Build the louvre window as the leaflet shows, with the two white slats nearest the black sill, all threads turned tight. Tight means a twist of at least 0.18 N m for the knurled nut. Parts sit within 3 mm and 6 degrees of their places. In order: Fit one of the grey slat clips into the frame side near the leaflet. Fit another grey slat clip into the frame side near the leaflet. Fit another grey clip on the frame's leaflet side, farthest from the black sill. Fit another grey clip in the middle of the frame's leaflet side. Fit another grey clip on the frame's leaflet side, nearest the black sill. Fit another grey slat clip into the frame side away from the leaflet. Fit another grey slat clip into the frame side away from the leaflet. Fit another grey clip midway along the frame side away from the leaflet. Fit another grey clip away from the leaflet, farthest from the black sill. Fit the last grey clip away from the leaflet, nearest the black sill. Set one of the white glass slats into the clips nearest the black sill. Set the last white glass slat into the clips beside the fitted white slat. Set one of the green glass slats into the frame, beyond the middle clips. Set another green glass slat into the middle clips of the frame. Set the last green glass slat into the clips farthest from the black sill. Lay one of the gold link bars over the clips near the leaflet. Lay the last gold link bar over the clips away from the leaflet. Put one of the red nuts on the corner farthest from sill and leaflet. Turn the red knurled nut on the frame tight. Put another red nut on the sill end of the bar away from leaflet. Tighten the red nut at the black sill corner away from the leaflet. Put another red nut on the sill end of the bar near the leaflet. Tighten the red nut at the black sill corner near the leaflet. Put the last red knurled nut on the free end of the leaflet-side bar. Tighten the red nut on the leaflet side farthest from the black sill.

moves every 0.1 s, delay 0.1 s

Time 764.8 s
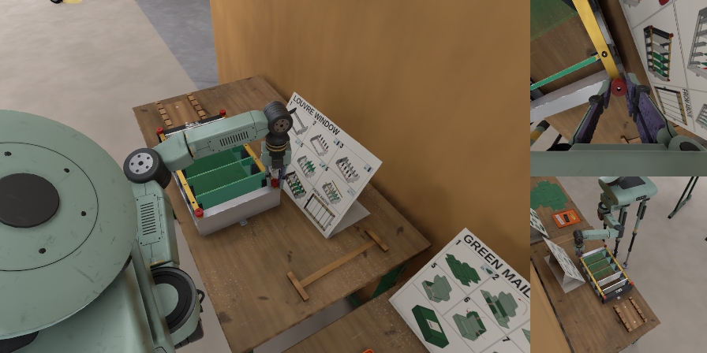C547 R511692421500600500600500497024e429649389

R501500501500559500500e500498499
R501500501500559499500
R502500501500558499500e500500500
R502500500500559500500e500497499
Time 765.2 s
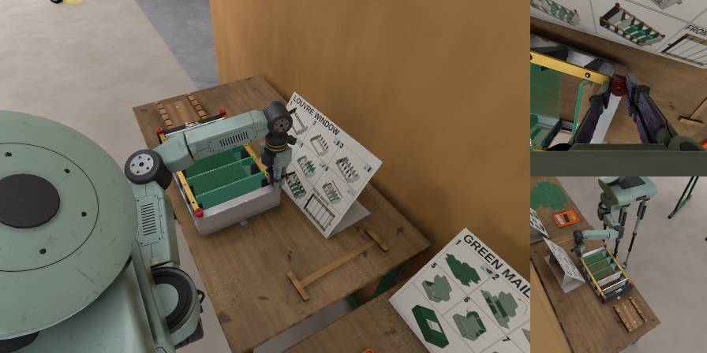C547 R511692421500600500565500424024e429651389

R502500500500559499500
R502500500500559500500e501502501
R501500500500558500500e501496499
R501500500499558499500
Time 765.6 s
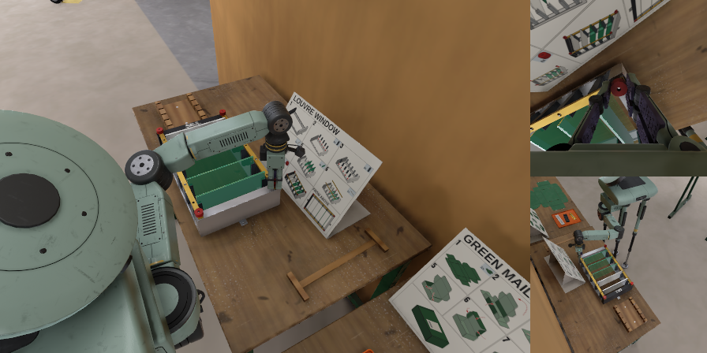C547 R511692421500600500486500401024e429651390

R501500499499558500500e501503501
R501500499500558500500e500496499
R501500499500559500500
R501500499499557500500e500504501
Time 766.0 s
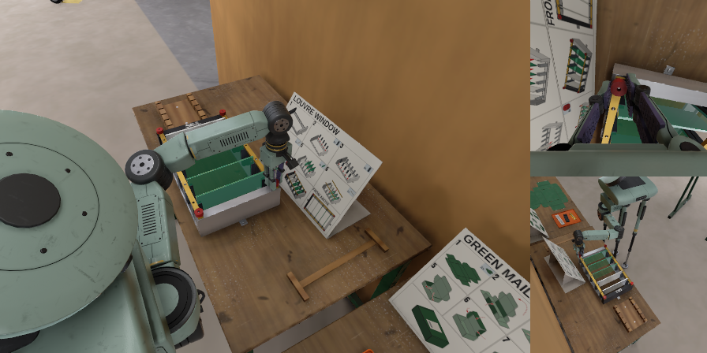C547 R511692422500600500416500445024e429650389

R501500499499559500500e500497499
R500500499500558500500
R500500499500558500500
R500500499500558500500
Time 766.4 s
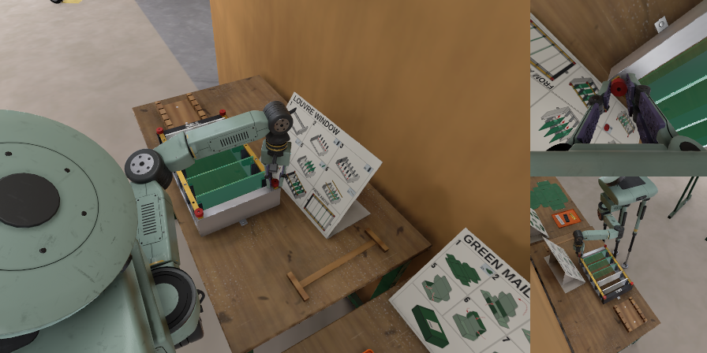C547 R512692422500600500403500525024e429650389

R500499499500555500510
R500499500500534500500
R500499500499509500500
R500499500500477500500
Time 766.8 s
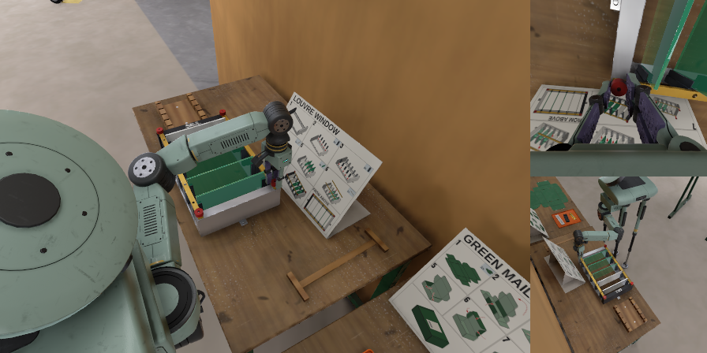C547 R512692421500600500443500582024e430654391

R500499500500453500500e498488496
R500500500500440500500
R499500500499438500500
R500500500500439500500
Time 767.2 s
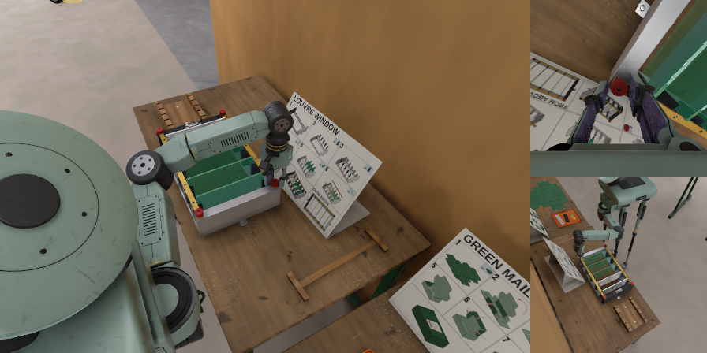C547 R512692421500600500409499541034e430651390

R500500500500440500500
R500500500500439500500
R500500500500439500500
R500500500500439500500
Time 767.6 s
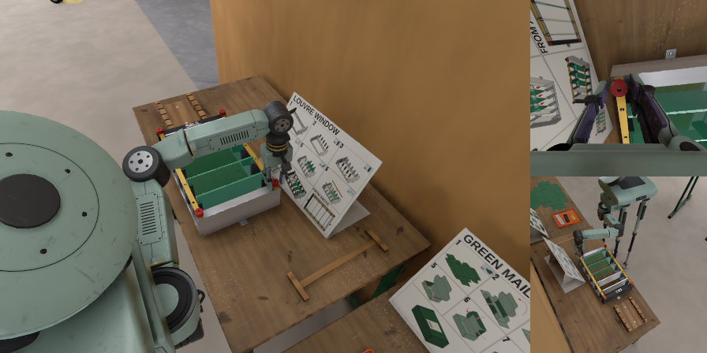C547 R512692421500600500411500455034e429645388

R500500500500439500500e499490496
R500500500500439500500e499495498
R500500500500439500500e499498499
R500500500500440500500e499502500
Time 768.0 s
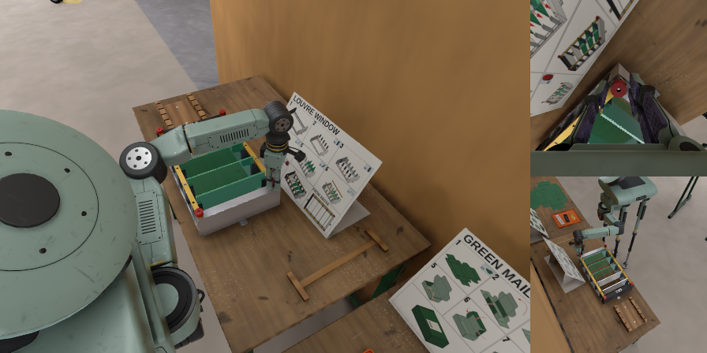C547 R512692421500600500480500402034e429641386

R500500500500439500500
R500500500500439500500e499501500
R500499500500439500500e499501500
R500500500500439500500e499505502
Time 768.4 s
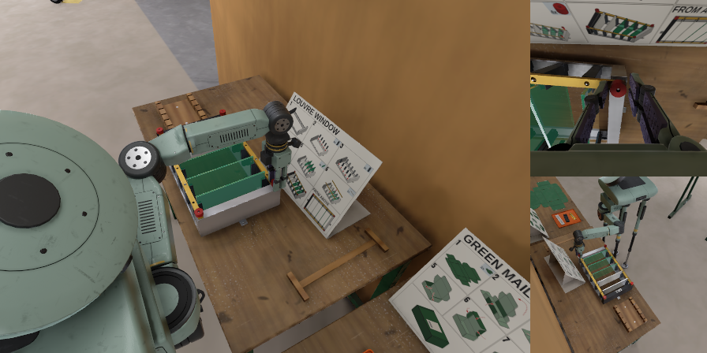C547 R512692421500600500562500421034e429640386

R500500500500440500500e499501500
R500500500500439500500e500500500
R499500500500438501500e501500500
R500500500500439501500
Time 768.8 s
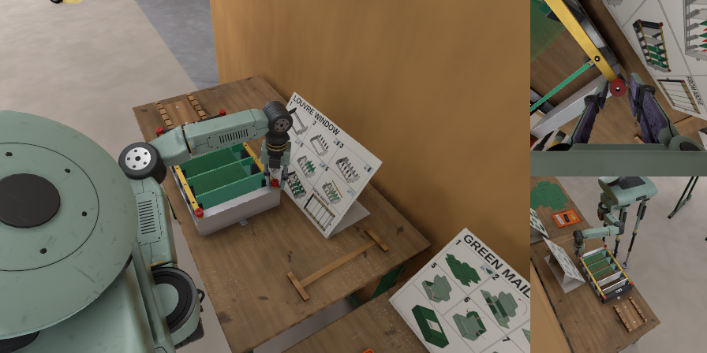C547 R512692421501600500600499498034e429641386

R500500500500440500500e501501501
R500500500500440500500
R500501500500439500500e500497499
R500500500500440500500e499501500
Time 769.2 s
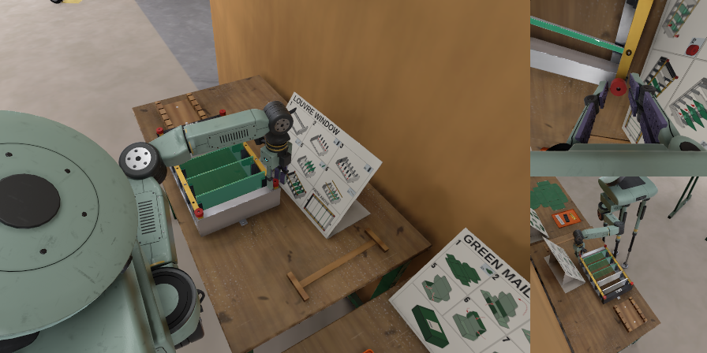C547 R512692421500600500564500577034e429641386

R500500500500444500466
R500500500500464500500
hold
R500500500
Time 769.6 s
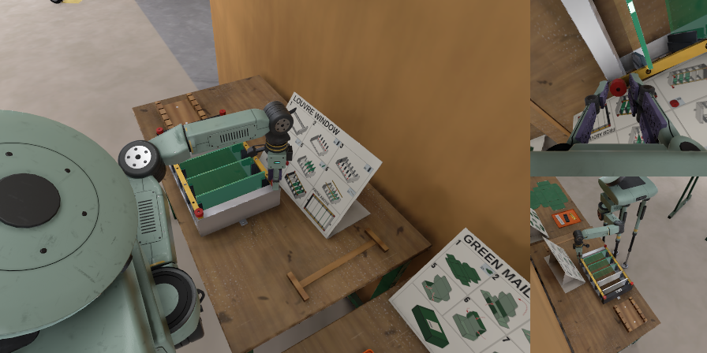C547 R512692421500600500495500600030e429639385

hold
hold
hold
hold
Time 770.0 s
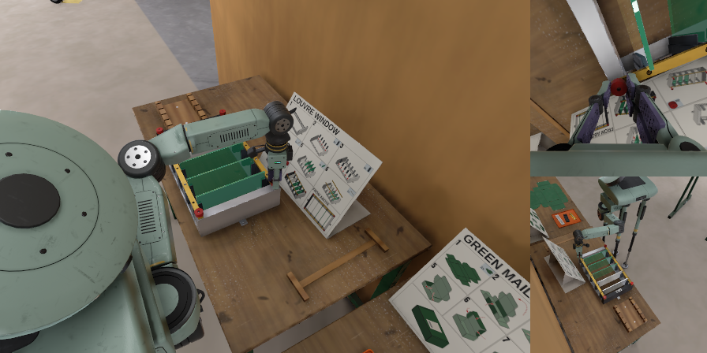C547 R512692421500600500494500600024e429639385

R500500500500524500500
R500500500500549500500e499516507
R500500500500560500500
R500500501500561500500
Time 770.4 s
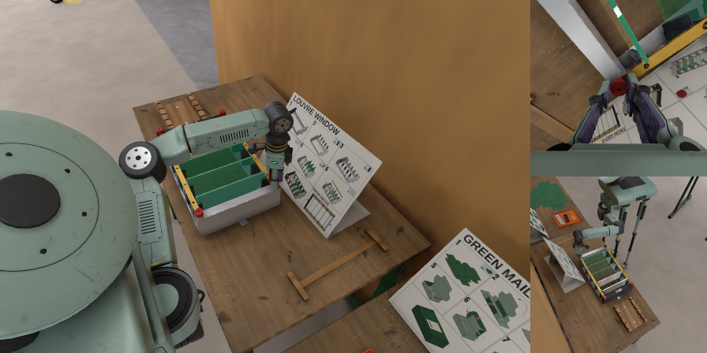C547 R512692421500600500527500596024e429642386

R500500501500562500500
R500500501500561500500
R500500501500561500500
R501500501500560500500
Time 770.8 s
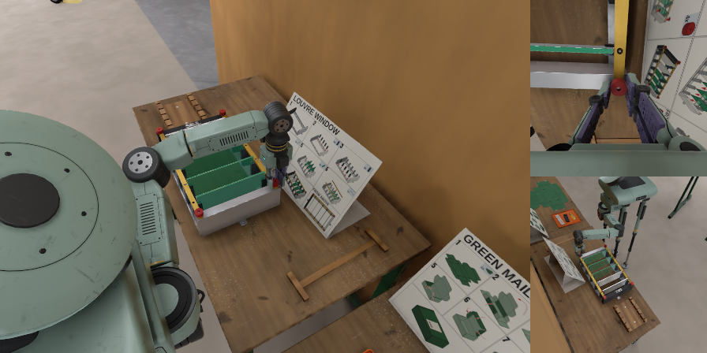C547 R512692421500600500592500539024e429648389

R501500501500560500500e501503501
R501500501500561500500
R501500501500561500500e501502501
R501500501500561500500e499495498
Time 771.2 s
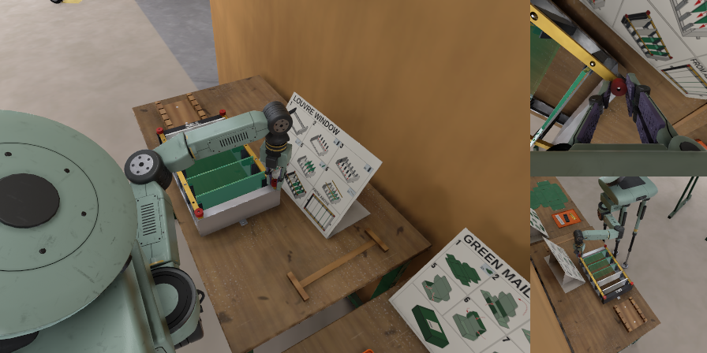C547 R511692421500600500589500454024e429651389

R501500500500562499500
R501500500500562499500
R501500500500561500500e500497499
R502500500500561500500
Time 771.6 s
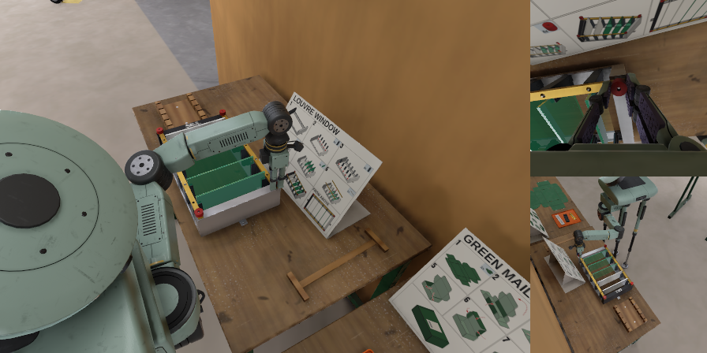C547 R511692421500600500521500402024e429652390

R501500500499561500500
R501500500499562500500e501498500
R501500500499561500500
R501499499500560500500e501502501
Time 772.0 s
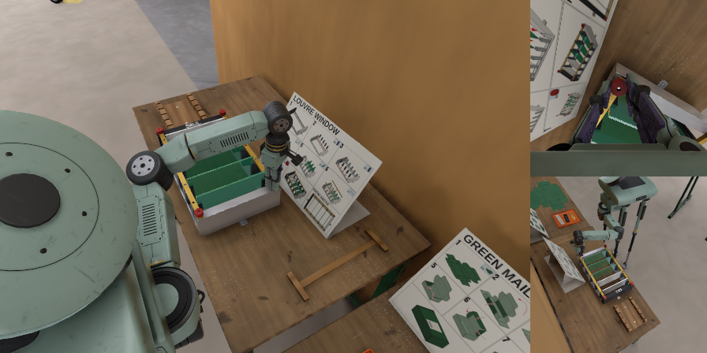C547 R511692422500600500437500423024e429651390

R501499499500561500500e499496498
R501499499499561500500e500495498
R500499499499561500500
R500499499500560500500e500499500
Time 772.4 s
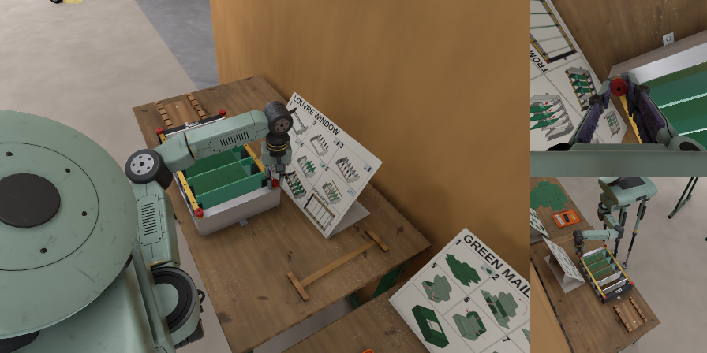C547 R512692422500600500400500500024e429650389

R500499499500561500500e500496499
R500499500500557500510
R500499500500537500500
R500500500500510500500
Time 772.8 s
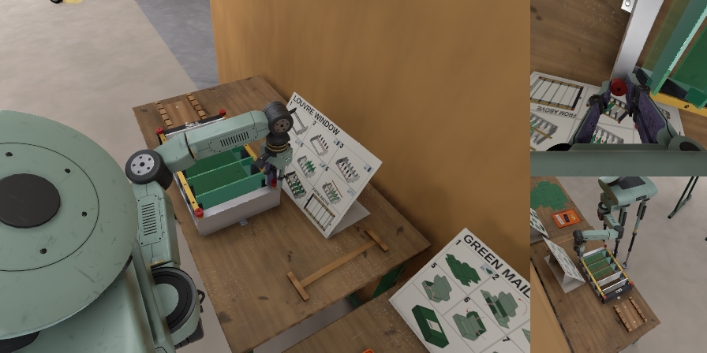C547 R512692421500600500434500575025e430651390

R500500500500477500500
R500500500500452500500
R500500500500440500500
R500500500500440500500
